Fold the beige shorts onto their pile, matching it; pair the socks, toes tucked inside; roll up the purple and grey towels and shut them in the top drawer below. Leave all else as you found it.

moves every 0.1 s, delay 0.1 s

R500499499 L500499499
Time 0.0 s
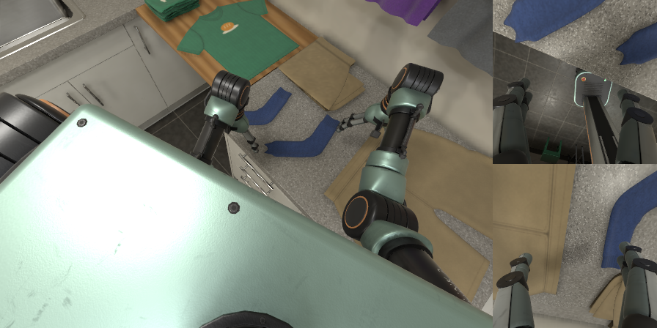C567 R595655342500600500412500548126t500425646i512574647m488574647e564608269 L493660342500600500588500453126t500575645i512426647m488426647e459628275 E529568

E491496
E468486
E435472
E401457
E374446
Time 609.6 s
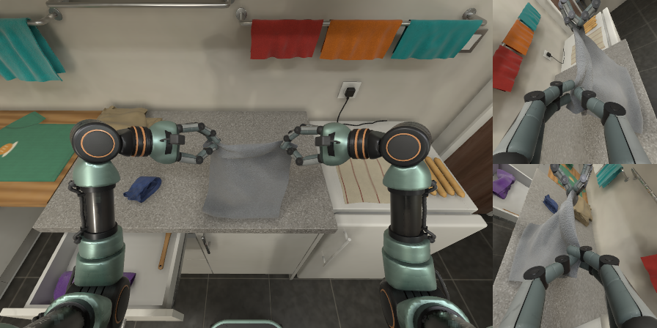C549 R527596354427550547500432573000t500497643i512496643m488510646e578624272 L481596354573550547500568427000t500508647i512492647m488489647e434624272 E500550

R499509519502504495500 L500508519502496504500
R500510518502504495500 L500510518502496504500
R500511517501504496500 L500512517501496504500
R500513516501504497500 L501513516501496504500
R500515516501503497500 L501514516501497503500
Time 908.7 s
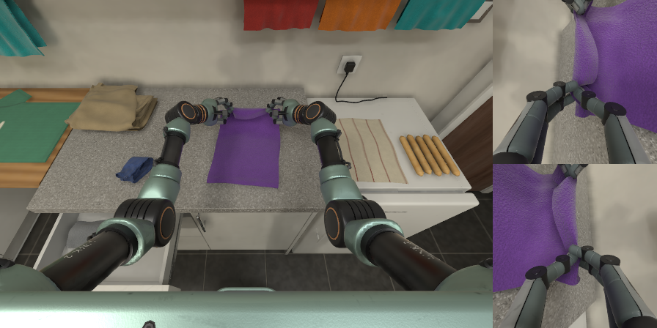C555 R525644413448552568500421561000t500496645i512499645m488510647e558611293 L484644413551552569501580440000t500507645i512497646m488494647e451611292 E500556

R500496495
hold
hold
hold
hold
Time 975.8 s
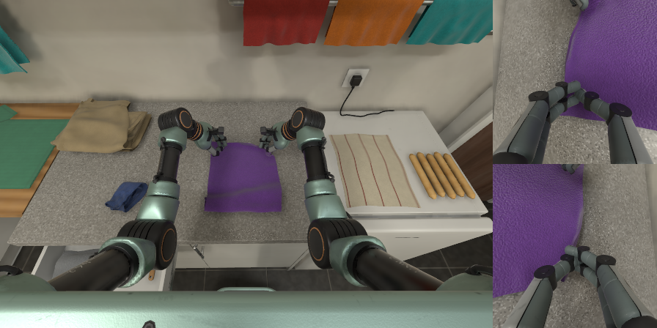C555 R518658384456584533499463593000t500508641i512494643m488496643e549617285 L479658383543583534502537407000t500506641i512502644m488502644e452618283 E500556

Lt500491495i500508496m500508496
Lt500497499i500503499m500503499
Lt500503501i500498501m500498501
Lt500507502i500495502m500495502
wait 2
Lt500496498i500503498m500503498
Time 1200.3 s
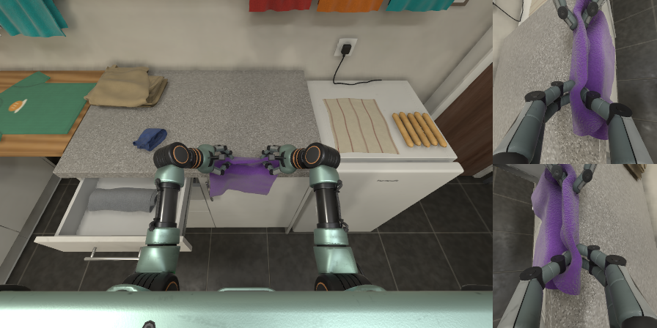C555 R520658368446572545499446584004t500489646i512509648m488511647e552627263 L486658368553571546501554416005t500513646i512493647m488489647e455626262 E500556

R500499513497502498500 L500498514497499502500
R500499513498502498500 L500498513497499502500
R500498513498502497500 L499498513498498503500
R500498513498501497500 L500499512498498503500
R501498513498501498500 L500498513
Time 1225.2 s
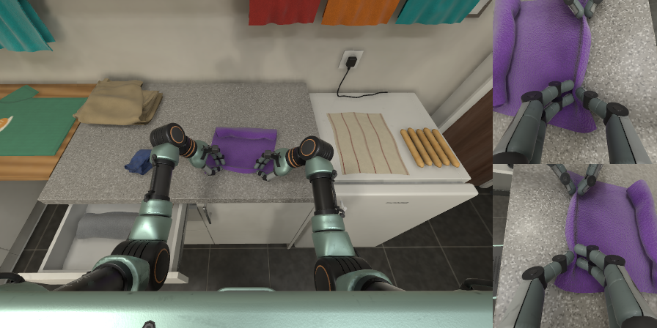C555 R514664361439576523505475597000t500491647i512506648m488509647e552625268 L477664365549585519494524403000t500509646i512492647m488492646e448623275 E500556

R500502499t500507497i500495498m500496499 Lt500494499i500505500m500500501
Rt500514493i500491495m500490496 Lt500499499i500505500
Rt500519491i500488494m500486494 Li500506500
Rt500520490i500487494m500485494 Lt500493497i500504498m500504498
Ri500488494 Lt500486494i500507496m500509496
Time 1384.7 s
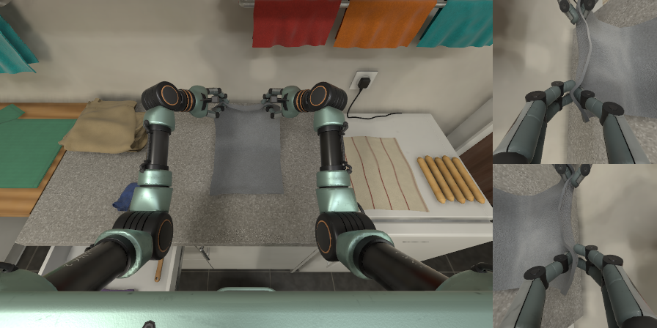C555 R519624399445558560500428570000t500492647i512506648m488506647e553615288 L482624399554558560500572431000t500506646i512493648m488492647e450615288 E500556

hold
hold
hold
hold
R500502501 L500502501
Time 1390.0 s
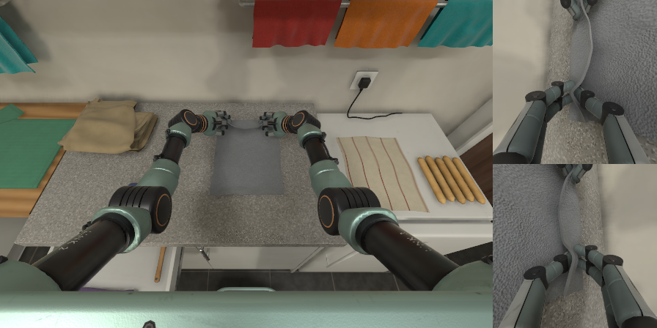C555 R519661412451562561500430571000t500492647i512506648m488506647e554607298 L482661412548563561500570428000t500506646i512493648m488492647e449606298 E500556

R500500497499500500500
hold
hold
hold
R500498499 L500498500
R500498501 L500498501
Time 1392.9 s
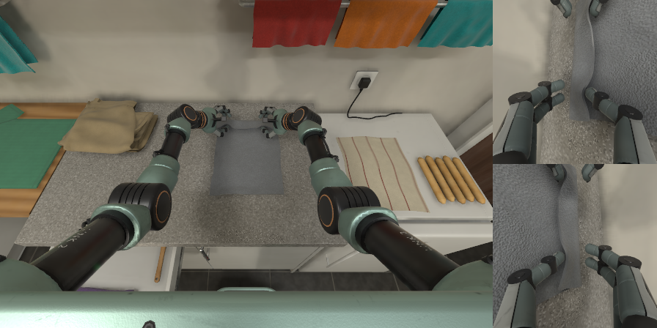C555 R519659412451564559500433574030t500476645i512523646m488523646e554607298 L481658412548564559500568426031t500525645i512477646m488477647e449606298 E500556

R500498493 L500499493
hold
hold
R500499499
hold
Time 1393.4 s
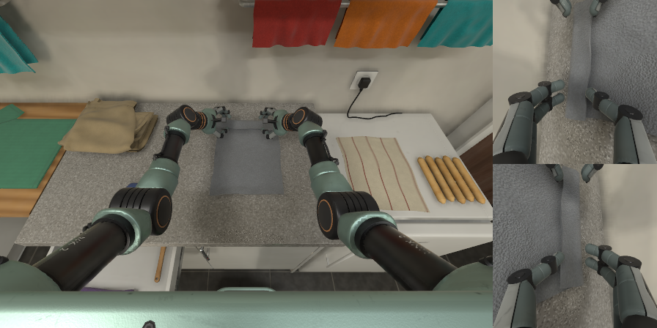C555 R519658410451564559500433574030t500476645i512523646m488523646e554608297 L481658411548565559500567426031t500525645i512477646m488477647e449607297 E500556

R500498498t500496500i500504500m500504500 L500497498t500503500i500496500m500496500
R500495494 L500494494
R500491489499500500500 L501491489m500497500
R500487484497500500500 L501488483498500500500
R500485480495500500500 L501485480495500500500
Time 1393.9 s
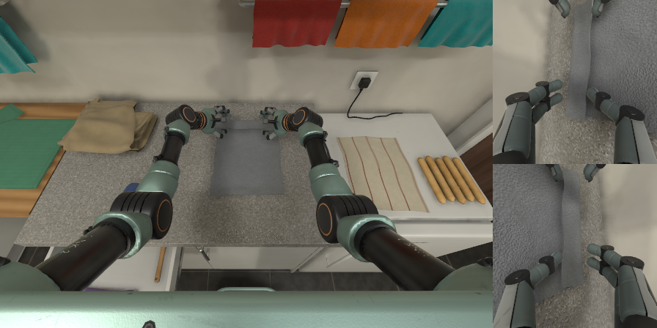C555 R519656407451565558500434575037t500472645i512527646m488527646e553611293 L482656408548565559500567426037t500527645i512473646m488473647e450611293 E500556

R501485478494500500500 L501484478494500500500
R501484478494500500500 L501485477493500500500
R501486478494500500500 L501487476493500500500
R500488477493500500500 L501487477494500500500
R500490476493500500500 L501490475494500500500
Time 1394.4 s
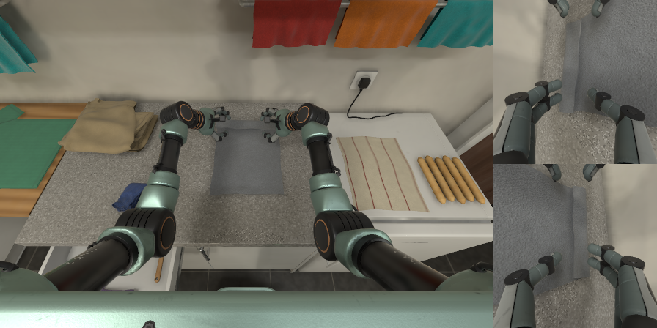C555 R519649397452571551500442581038t500472645i512527646m488527646e552616287 L482649397548571551500558419037t500528645i512473646m488473647e452615287 E500556

R500493475493499500500 L501493474493501500500
R501497474492499500500 L501497474492501500500
R501498475492500500500 L502498475492500500500
R500499474492500500500 L502499474492500500500
R500499474492500500500 L501499474492500500500
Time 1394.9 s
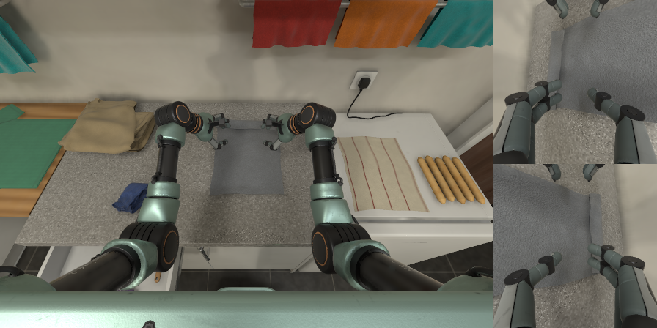C555 R520647384452577541500453588038t500472645i512527646m488527646e551619281 L483647384548577541501547412037t500528645i512473646m488473647e454619281 E500556

R501499474492500500500 L501499474492500500500
R501498475492500500500 L501499475492500500500
R501499479494499500500 L501499479494500500500
R500499486496499500500 L501499486496501500500
R500499492 L500499493
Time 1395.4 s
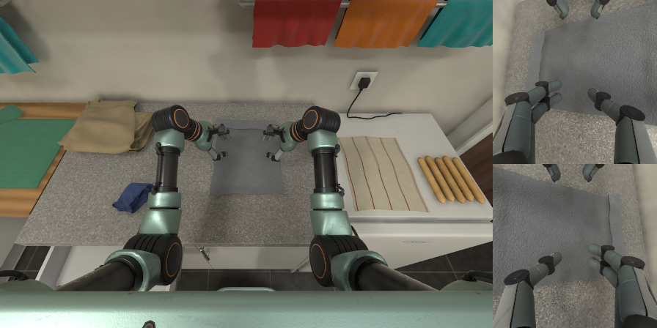C555 R520647372452582531500464593038t500472645i512527646m488527646e550621277 L483647372548582532501536407037t500528645i512473646m488473647e455621276 E500556

L500499497
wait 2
R500499499
hold
L500500499
hold
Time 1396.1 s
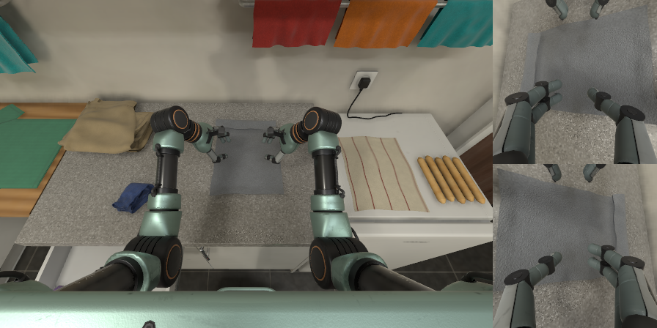C555 R520647371452582530499466594038t500472645i512527646m488527646e550621276 L483647371548582530500534406037t500528645i512473646m488473647e455621276 E500556

hold
hold
L500499499 B496500500
B483500499
B467499498
B457499498
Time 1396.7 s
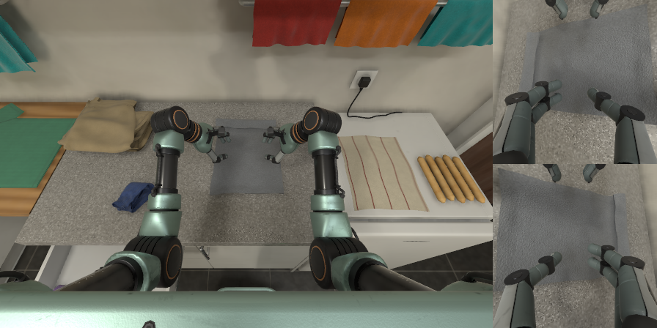C555 R520648369452583529499466594038t500472645i512527646m488527646e550621271 L483648369548582530500534406037t500528645i512473646m488473647e455621271 E500556

B456499498
B464500498
B481500499
hold
hold
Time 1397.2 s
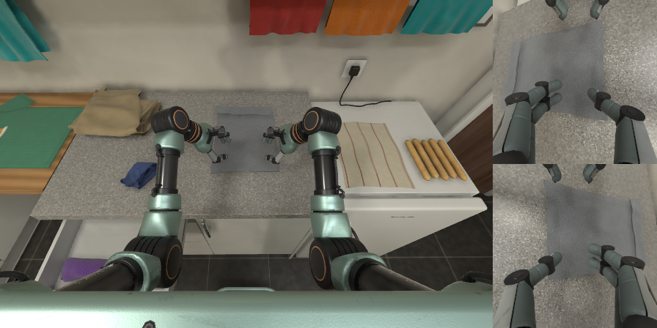C554 R520646373451582531499465594038t500472645i512527646m488527646e550621281 L483646373548582531500536407037t500528645i512473646m488473647e455621281 E500556

hold
hold
hold
hold
hold
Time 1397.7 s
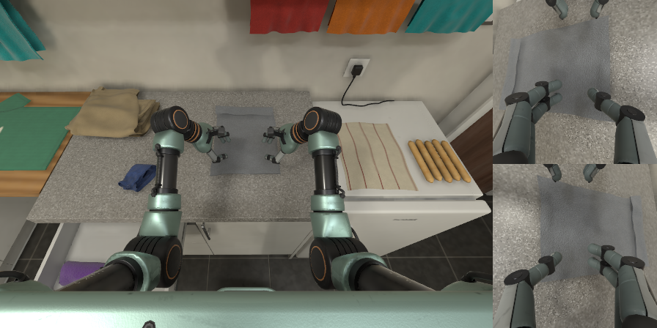C555 R520647370452582530499466594038t500472645i512527646m488527646e550621276 L483647370548582530500535406037t500528645i512473646m488473647e455621276 E500556

hold
hold
hold
R500500494498500500500 L500500494498500500500
R499502490496500501500 L500502489496500499500
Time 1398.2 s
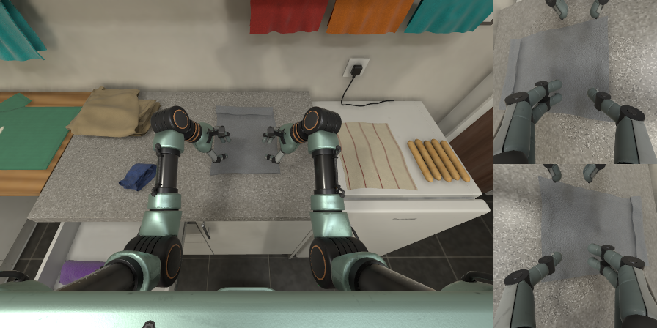C555 R520647370452582529499466594038t500472645i512527646m488527646e550621276 L483647370548582530500534406037t500528645i512473646m488473647e455621276 E500556

R499505487494499501500 L500505486494500499500
R499507486493499501500 L499507484492499500500
R499508487492499501500 L499508485491499500500
R500508488491499501500 L500507486491499501500
R500507490491498501500 L499507488491499501500
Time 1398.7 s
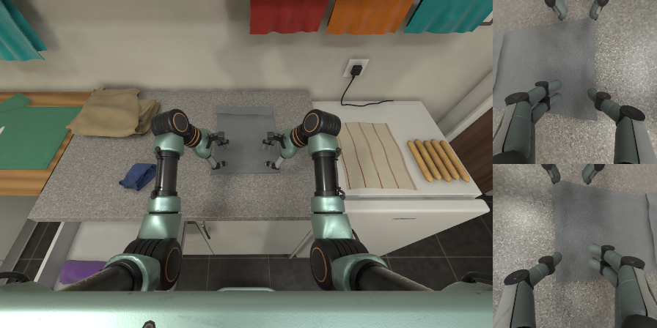C555 R520651364450584519499478597038t500472645i512527646m488527646e551622276 L483651364549585520501522402037t500528645i512473646m488473647e455622275 E500556

R500507491492499501500 L500507490492499500500
R500511492494499501500 L500511492494499500500
R500514493 L500514493
R500513494 L500513494499500500500
R500509496 L500509496
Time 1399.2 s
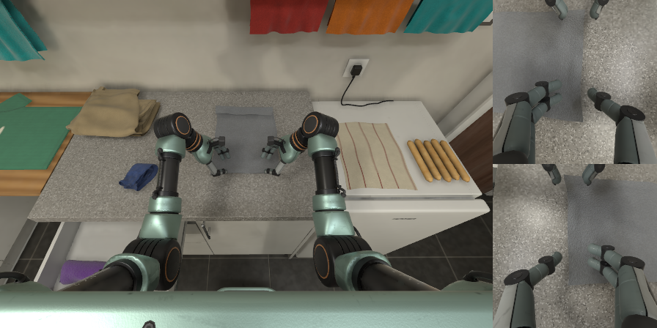C555 R520658360448585509497488599038t500472645i512527646m488527646e552622276 L483658359548587511503511401037t500528645i512473646m488473647e454622274 E500556

R500504498 L500504498
hold
hold
hold
R500501500 L500501500
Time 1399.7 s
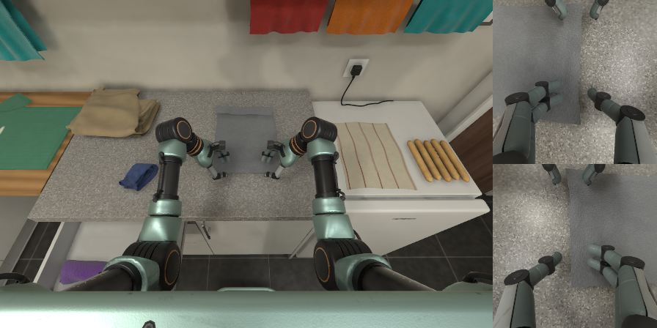C555 R520659360448585509497488599038t500472645i512527646m488527646e552622276 L483659359548587511503511401037t500528645i512473646m488473647e454622274 E500556

R500503500500501500500 L499503501500501500500
R500506501500501499500 L499506501
R500507501500502499500 L500507501500501500500
R499508500500501499500 L500509500
R500508499 L500508500
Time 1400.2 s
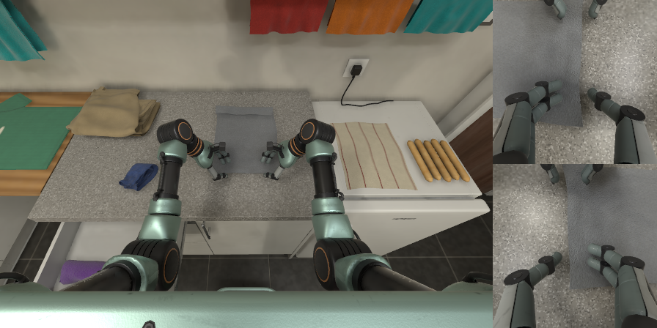C555 R520662361450586510499488599038t500472645i512527646m488527646e552622276 L483663360548587510501511401037t500528645i512473646m488473647e454622275 E500556

R500507499 L500507499
R500504499 L500504499
R500502499 L500502499
hold
Rm500500501
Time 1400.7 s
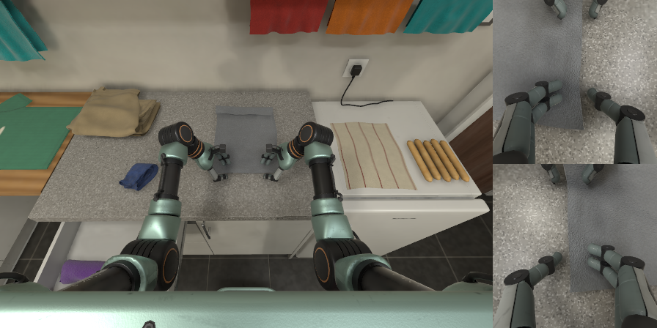C555 R520664361450586510499488599038t500472645i512527646m488527646e552622276 L483664360548587511501512401037t500527645i512473646m488473646e453622275 E500556

Rt500500501
Rt500503501i500496501m500497501 L500501499500500500500t500497500i500503500m500504500
R500502500t500504500i500496500m500495500 L500501500501500500500t500496500i500504500m500505500
R500502501501500500500t500505500i500495500m500495500 L500501502i500504500
R500502502502500500500t500505500i500494500m500494500 L500501502502500500500t500496500i500504500m500505500
R500502502502500500500t500505500i500495500m500495500 L500501502502500500500t500496500i500504500m500505500
R500502501503500500500t500505500i500495500m500495500 L500501502502500500500t500496500i500504500m500504500
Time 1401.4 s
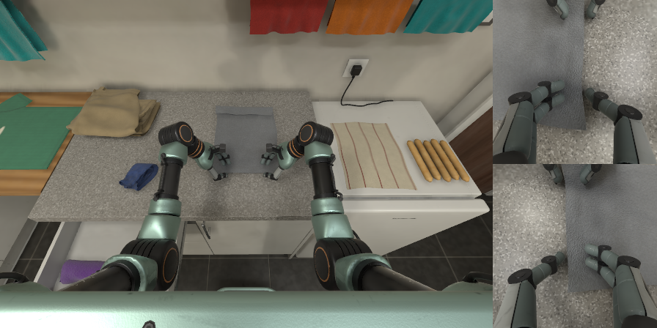C555 R520664362450586512499486599027t500477645i512521647m488522647e552622276 L483664361549586513501514401028t500523645i512478646m488478646e453622275 E500556

R500502501503500500500t500505500i500495500m500495500 L500501502503500500500t500496500i500504500m500504500
R500502502503500500500t500505500i500495500m500495500 L500501502504500500500t500496500i500504500m500504500
R500502502504500500500t500505500i500495500m500495500 L500501502504500500500i500504500m500504500
R500502501505500500500t500505500i500495500m500495500 L500501502504500500500t500497501i500504501m500504501
R500502501505500499500t500504500i500495500m500495500 L500501502505500500500t500497501i500504501m500504501
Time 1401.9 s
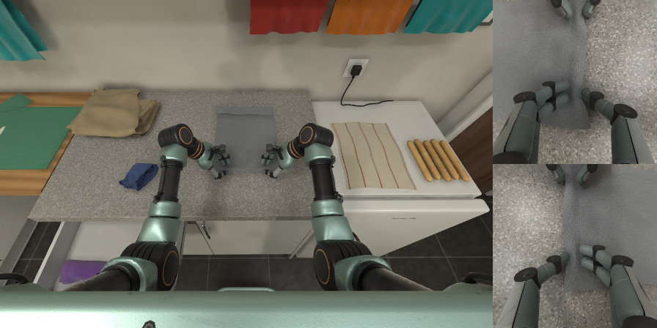C555 R520664364449584518499478598011t500486645i512513647m488515646e552623274 L483664363549585518501520402015t500517645i512484647m488485646e453623273 E500556

R500502502t500504500i500495500m500495500 L500501502504500500500t500496500i500505500m500504500
R500501502501501500500t500504500i500494500m500495500 L500501502t500495500i500506499m500505500
R500501502t500504500i500494500m500495500 L500501502t500495500i500506499m500505500
R500501500500500500500t500505500i500494499m500496500 L500501501t500496500i500505500m500504500
Ri500493499m500496500 Lt500495500i500505500m500504500
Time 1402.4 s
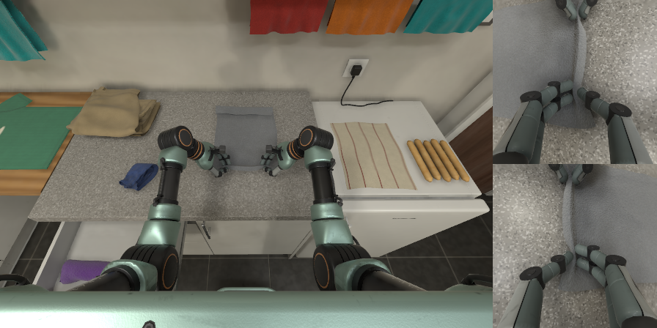C555 R520664365450584521499475597002t500489646i512507648m488509646e552623274 L483664364549585522501524403003t500511645i512491646m488491646e453623273 E500556

Rt500501499i500493499m500495500 L500501499t500495500i500505500m500504500
R500502499t500505498i500496498m500497499 L500501499500500501500t500495500i500506500m500505500
Rt500513495i500491496m500492497 Lt500498499i500507499m500501500
Rt500519491i500488493m500488494 Lt500496498i500503498m500502499
Rt500520490i500486493m500487494 Lt500489495i500507496m500507497
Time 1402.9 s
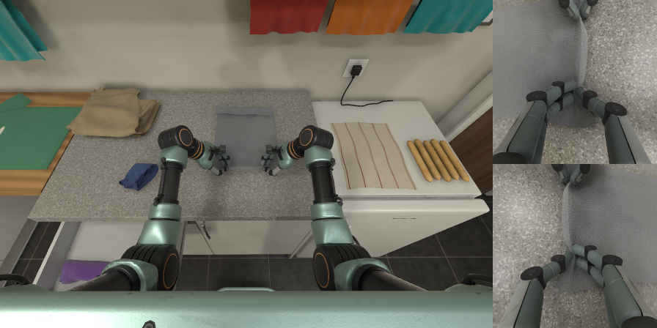C555 R520664365450584521499475597000t500490647i512505647m488509647e552623274 L483664365548585522501525403000t500510647i512495648m488492647e454623273 E500556

Lt500483492i500511494m500512495
Lt500480491i500514494m500514494
Lt500482491
Lt500483491
R500501499 L500501499
R500498499 L500497499
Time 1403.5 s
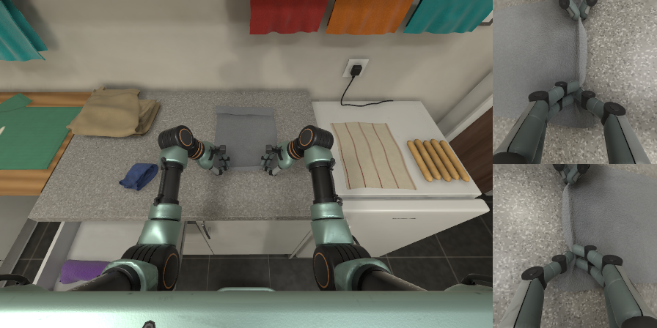C555 R520664365450584521499475597000t500490646i512504647m488508646e552623274 L483664365548585522501525403000t500506646i512499646m488492647e454623273 E500556

R501493500 L500493499
R501488500500500500500 L500488499500500499500
R500484498501500501500 L500484498501500499500
R500483495502500501500t500518491 L499483496503501498500i500506497
R500484493503499502500 L500483494503501498500
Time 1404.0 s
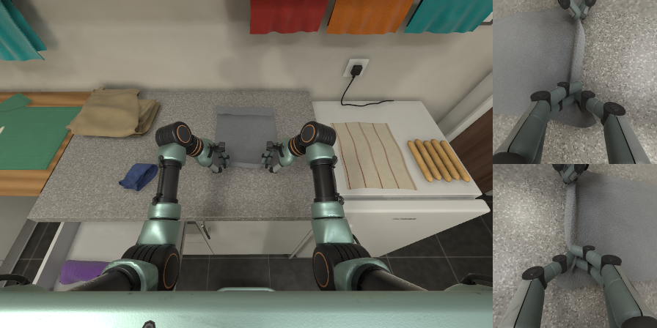C555 R520658364449583522499474597000t500491646i512502646m488508646e551623273 L483658364549584523501526403000t500506645i512502644m488492647e454623271 E500556

R500484493503499502500 L499484492503501498500
R500485492503499501500 L500485492503501498500
R500485492502500501500i500492496 L499485493502500498500
R500485493502500502500 L499485493502500498500
R500485493502499502500 L500485492502501498500
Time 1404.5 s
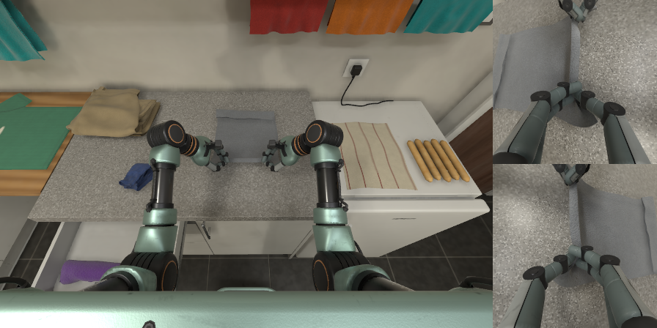C555 R520651362446581525499470595000t500493645i512499645m488508646e551624270 L483651361552581526501530405000t500506645i512502644m488492647e453625268 E500556

R501485492502499501500 L500485492502501498500
R500484492503500501500 L500484493503501498500
R500484493504500502500 L500485493504500498500
R500484493504499502500 L500484493504500498500
R500485493503499501500 L500484493504501499500
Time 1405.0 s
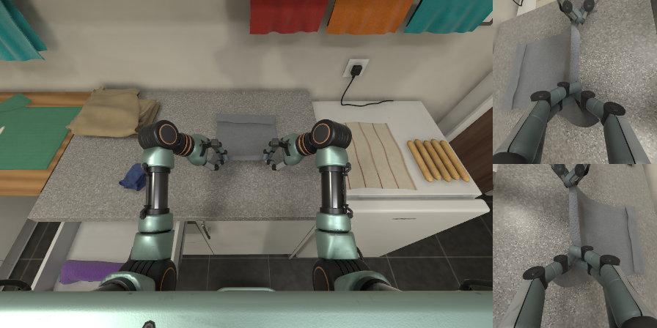C555 R520643358444578529499464593000t500493645i512499645m488508646e552626266 L483643357555577531501536407000t500506645i512502644m488492647e453626265 E500556

R500485493503499501500 L500484493503501499500
R500485493504499502500 L500485493503501499500
R501485493504499502500 L499485493503501498500
R500484493503500501500 L500485493504501498500
R500484493503500501500 L500484494504500499500
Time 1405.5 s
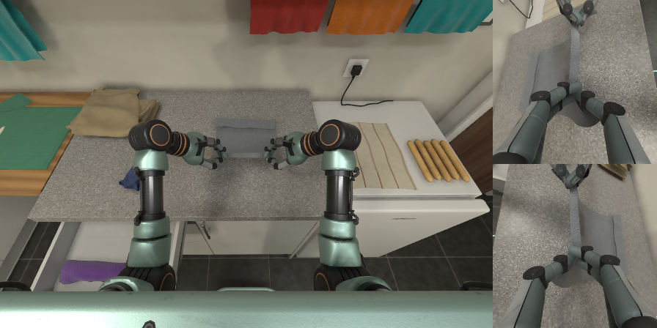C555 R520635355442574533499459591000t500493645i512499645m488508646e551626264 L483635354558574534501542409000t500505645i512502644m488492647e452627263 E500556

R500484493504499501500 L500484494504500499500
R501485493504499501500 L500484493503501499500
R500485493504499502500 L500485493503501498500
R500485493504499502500 L500485493504501498500
R500485493504499502500 L500485493504501498500
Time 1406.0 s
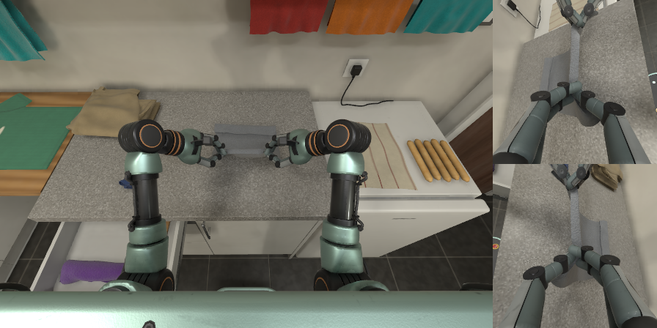C555 R520627352440570538499452588000t500493645i512499645m488508646e552627262 L483627352560570539501547412000t500505645i512502644m488492647e452627261 E500556

R500484493504499502500 L500484493504501499500
R500484493504499502500 L500484493504501499500
R500484493504499501500 L500485493505501498500
R500485493504499501500 L500485494505501498500
R500484493505499502500 L499484493505501498500
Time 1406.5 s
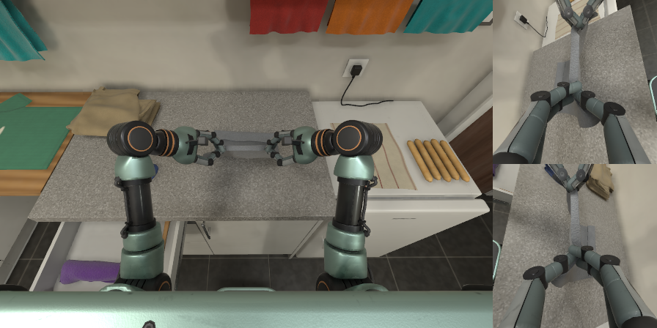C555 R520619349437566541499446584000t500493645i512499645m488508646e552627260 L483620349562565543501554416000t500505645i512502644m488492647e450628259 E500556

R500485493505499502500 L500484493504501498500
R500484493505499502500 L500485493504501498500
R500485494504499502500 L500486494505502498500
R500488495504499502500 L500488495504501499500
R500492496503499501500 L500491496503501499500
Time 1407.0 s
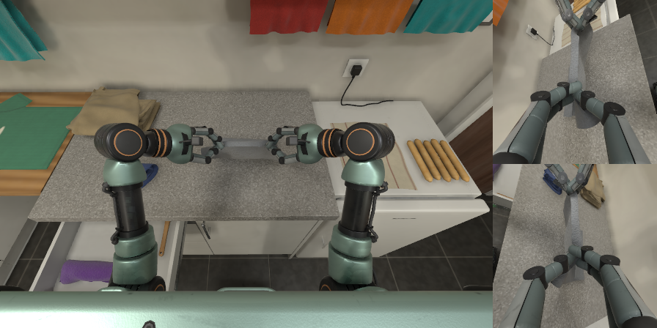C555 R520612347434560546500439579000t500493645i512499645m488508646e555628259 L483612346565560547501561421000t500505645i512502644m488492647e448628258 E500556

hold
hold
hold
hold
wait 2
B503500500
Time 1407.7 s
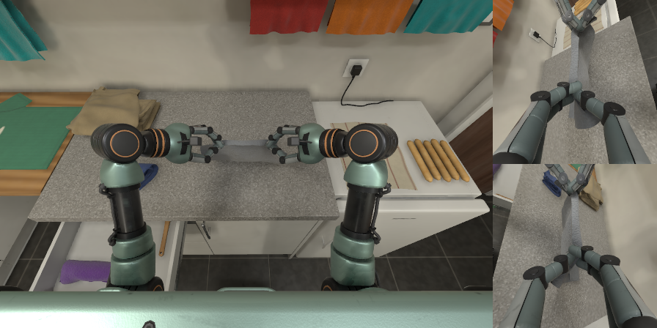C555 R520611346434559546499438579000t500493645i512499645m488508646e555628259 L483611346565559547501562421000t500505645i512502644m488492647e447628258 E500556

B514499500
B530498499
B541497499
B543497499
B533498499
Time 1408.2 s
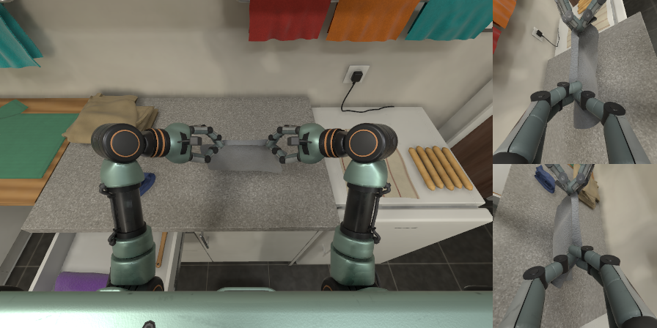C555 R520612347434559546499438579000t500493645i512499645m488508646e555628259 L483612346565559547501562421000t500505645i512502644m488492647e447628258 E500556

B517499499
hold
hold
hold
hold
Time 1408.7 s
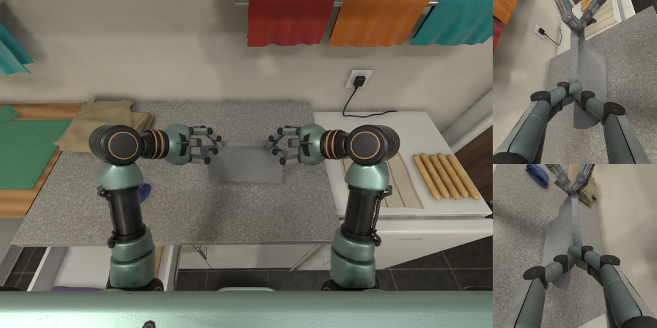C554 R520611346434559546499438578000t500493645i512499645m488508646e555628261 L483611346565559547501562422000t500505645i512502644m488492647e447628260 E500556

hold
hold
hold
hold
hold
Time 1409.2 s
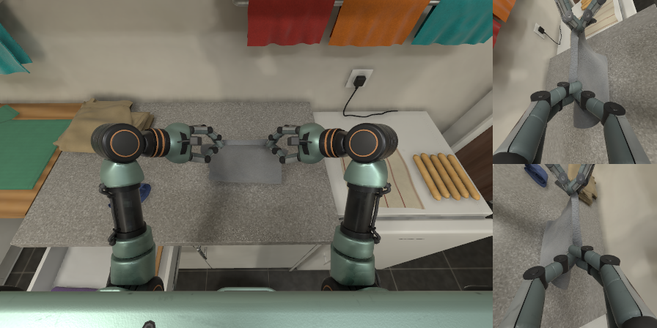C555 R520612346434559546499438579000t500493645i512499645m488508646e555628258 L483612346565559547501561421000t500505645i512502644m488492647e447628257 E500556

hold
hold
hold
hold
hold
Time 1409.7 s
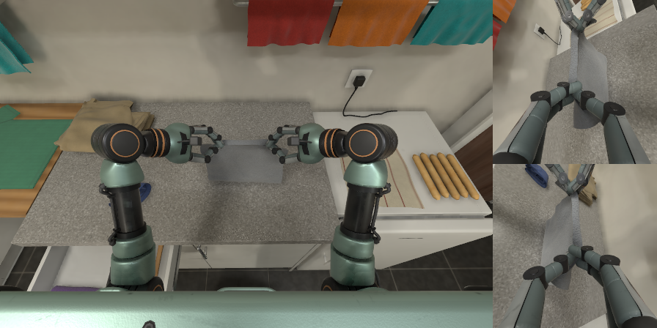C555 R520612346434559546499438579000t500493645i512499645m488508646e555628259 L483612346565559547501562421000t500505645i512502644m488492647e447628258 E500556

hold
hold
hold
hold
hold
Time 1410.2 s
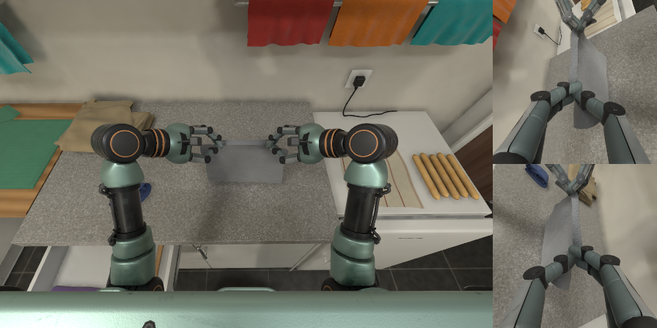C555 R520612346434559546499438579000t500493645i512499645m488508646e555628259 L483612346565559547501562421000t500505645i512502644m488492647e447628258 E500556

hold
hold
hold
hold
hold
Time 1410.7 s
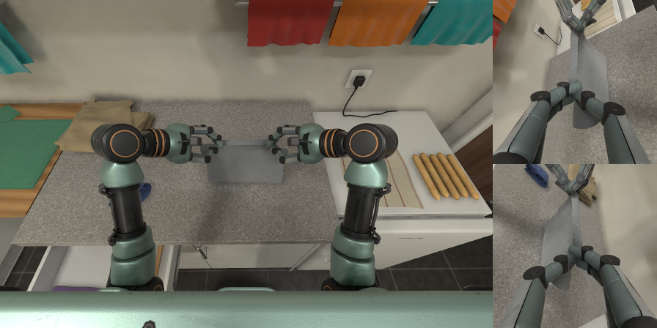C555 R520611346434559546499438579000t500493645i512499645m488508646e555628259 L483611346565559547501562421000t500505645i512502644m488492647e447628258 E500556

hold
hold
hold
R500496500 L500496500
R500494502 L500494502
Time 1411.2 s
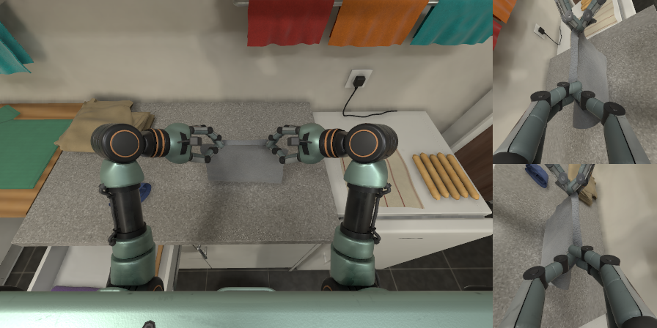C555 R520611347434559546499438579000t500493645i512499645m488508646e555628259 L483611346565559547501562421000t500505645i512502644m488492647e447628259 E500556

R499491505 L499491505
R499489507500500499500 L499489506500499501500
R499488507 L499488506
R499488507500501499500 L500488507500499501500
R499489507 L500489507
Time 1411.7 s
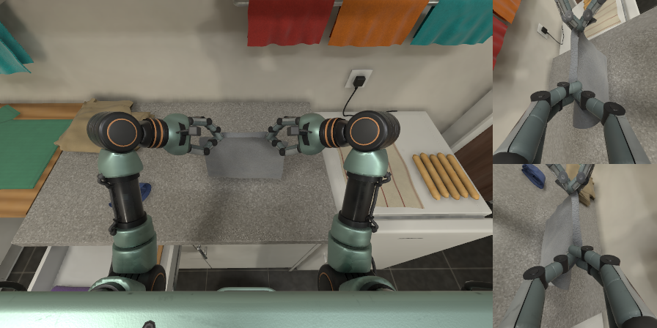C555 R519606350435560546499438579000t500493645i512499645m488508646e553626266 L482606350564560548501562421000t500505645i512502644m488492647e448626265 E500556

R499489508500501499500 L500489507500499501500
R500489508 L499489508
R500489508500501499500 L500489508500499501500
R500491508 L500490508
R499491509 L500491509501499501500
